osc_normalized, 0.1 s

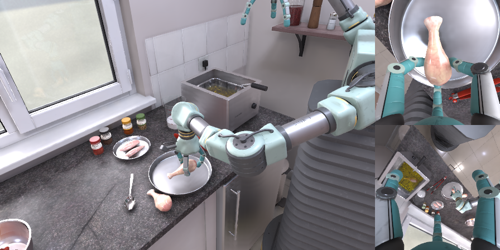R 382 35 1434, 0 0 -100, 0 100 0, 142, tips 0 -82 147, 71 41 147, -71 41 147. L 545 347 954, 0 0 -100, 98 -21 0, 51, tips 0 33 146, 29 -18 146, -29 -17 146. Camera 166 945 1613, 44 -71 -55, -87 -49 -6

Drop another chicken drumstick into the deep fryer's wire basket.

[0.000, 0.000, 0.000, 0.000, 0.000, 0.000, -1.00, 0.000, 0.000, 0.000, 0.000, 0.000, 0.000, 0.000, 0.000, 0.000, 0.008, -0.035, 0.137, 0.000, 0.000, 0.000, 0.49, 0.000, 0.000, 0.000, 0.000, 0.000, 0.000, 0.000, 0.000, 0.000]
